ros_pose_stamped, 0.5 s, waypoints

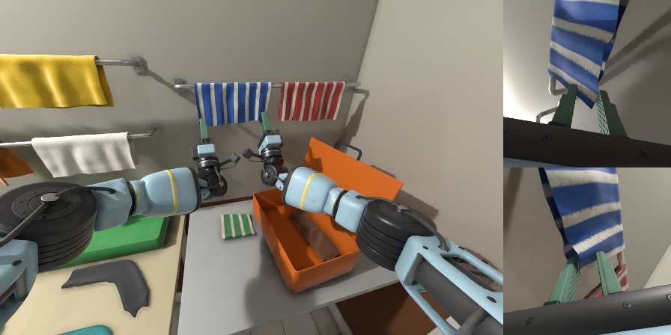R 797 -97 1217, 69 11 72, -71 -11 70, 27. L 760 105 1205, 69 13 71, 70 13 -71, 28. Base. Head -5 29. Camera 200 -7 1349, 87 -7 -48, -8 -100 0
right_pose: {position: {x: 0.7973, y: -0.0969, z: 1.2168}, orientation: {x: 0.244, y: 0.287, z: 0.704, w: 0.602}}
right_gripper: {position: 0.0270}
left_pose: {position: {x: 0.7602, y: 0.1050, z: 1.2054}, orientation: {x: -0.295, y: 0.244, z: -0.591, w: 0.710}}
left_gripper: {position: 0.0281}
base: {forward: 0.0000, left: 0.0000, turn_left: 0.000}
head: {pan: -0.080, tilt: 0.500}

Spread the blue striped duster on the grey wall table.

right_pose: {position: {x: 0.7962, y: -0.0969, z: 1.2170}, orientation: {x: 0.248, y: 0.286, z: 0.705, w: 0.600}}
right_gripper: {position: 0.0224}
left_pose: {position: {x: 0.7601, y: 0.1044, z: 1.2058}, orientation: {x: -0.295, y: 0.244, z: -0.591, w: 0.710}}
left_gripper: {position: 0.0247}
